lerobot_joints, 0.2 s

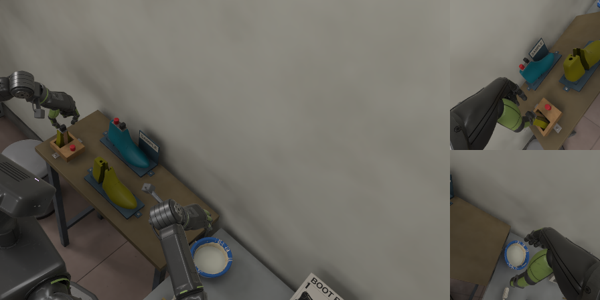R joints 112 53 -85 122 -101 89 -111, 440 -177 189, -1 0 -100, 100 0 -1, 86, tips 15 -4 124, 21 97 126, 3 97 126, -12 98 122, -28 98 106. L joints 103 98 -79 127 91 -75 19, 360 375 148, 0 1 -100, -98 21 0, 21, tips 15 -22 124, 15 -72 125, 6 -43 74, -10 -41 66, -21 -39 60. Torso joints 226. Camera -80 -638 1419, 50 39 -77, 76 -63 17
{"right_j1.pos": 112.1, "right_j2.pos": 52.7, "right_j3.pos": -85.2, "right_j4.pos": 121.8, "right_j5.pos": -100.7, "right_j6.pos": 88.8, "right_j7.pos": -111.1, "right_grip.pos": 90, "right_thumb_x.pos": 15.2, "right_thumb_y.pos": -3.9, "right_thumb_z.pos": 124.4, "right_index_x.pos": 20.8, "right_index_y.pos": 97.4, "right_index_z.pos": 125.7, "right_middle_x.pos": 3.5, "right_middle_y.pos": 97.3, "right_middle_z.pos": 125.6, "right_ring_x.pos": -12.4, "right_ring_y.pos": 97.9, "right_ring_z.pos": 122.0, "right_little_x.pos": -28.0, "right_little_y.pos": 97.6, "right_little_z.pos": 105.9, "left_j1.pos": 103.1, "left_j2.pos": 97.5, "left_j3.pos": -78.8, "left_j4.pos": 126.9, "left_j5.pos": 91.2, "left_j6.pos": -75.2, "left_j7.pos": 19.0, "left_grip.pos": 21, "left_thumb_x.pos": 15.1, "left_thumb_y.pos": -22.0, "left_thumb_z.pos": 124.0, "left_index_x.pos": 15.5, "left_index_y.pos": -71.6, "left_index_z.pos": 125.0, "left_middle_x.pos": 6.2, "left_middle_y.pos": -43.5, "left_middle_z.pos": 74.2, "left_ring_x.pos": -9.6, "left_ring_y.pos": -40.5, "left_ring_z.pos": 66.3, "left_little_x.pos": -21.5, "left_little_y.pos": -38.8, "left_little_z.pos": 59.8, "t1.pos": 226.2}

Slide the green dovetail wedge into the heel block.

{"right_j1.pos": 112.1, "right_j2.pos": 52.8, "right_j3.pos": -85.3, "right_j4.pos": 121.9, "right_j5.pos": -100.8, "right_j6.pos": 88.7, "right_j7.pos": -111.0, "right_grip.pos": 90, "right_thumb_x.pos": 15.0, "right_thumb_y.pos": -4.2, "right_thumb_z.pos": 124.4, "right_index_x.pos": 20.9, "right_index_y.pos": 97.6, "right_index_z.pos": 125.7, "right_middle_x.pos": 3.5, "right_middle_y.pos": 97.7, "right_middle_z.pos": 125.5, "right_ring_x.pos": -12.3, "right_ring_y.pos": 98.1, "right_ring_z.pos": 122.0, "right_little_x.pos": -27.9, "right_little_y.pos": 97.8, "right_little_z.pos": 106.0, "left_j1.pos": 108.2, "left_j2.pos": 98.5, "left_j3.pos": -83.8, "left_j4.pos": 128.9, "left_j5.pos": 84.1, "left_j6.pos": -78.9, "left_j7.pos": 31.0, "left_grip.pos": 21, "left_thumb_x.pos": 15.2, "left_thumb_y.pos": -21.7, "left_thumb_z.pos": 124.1, "left_index_x.pos": 15.4, "left_index_y.pos": -71.7, "left_index_z.pos": 124.9, "left_middle_x.pos": 5.8, "left_middle_y.pos": -43.7, "left_middle_z.pos": 74.0, "left_ring_x.pos": -9.6, "left_ring_y.pos": -40.5, "left_ring_z.pos": 66.4, "left_little_x.pos": -20.7, "left_little_y.pos": -38.8, "left_little_z.pos": 59.1, "t1.pos": 227.1}
